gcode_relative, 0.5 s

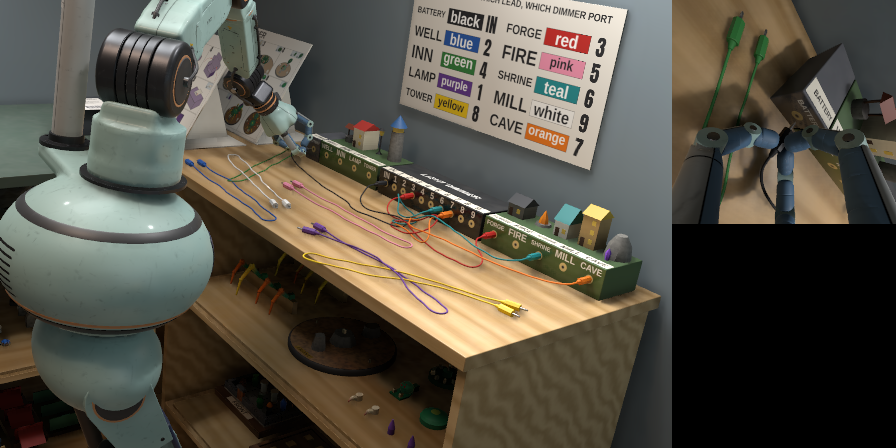R 567 456 33, 70 -3 -71, 33 -87 36, 9, tips 0 -15 133, 8 5 131, -10 8 133. Base. Camera -437 -1158 539, 54 77 -34, 84 -54 11

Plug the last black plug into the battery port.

G91 G1 X5.4 Y3.2 Z-1.0 A0.4 B-0.6 C0.5 S0.0
M100 (thumb) 0.0 0.9 0.0
M100 (index) -0.6 -1.1 -0.6
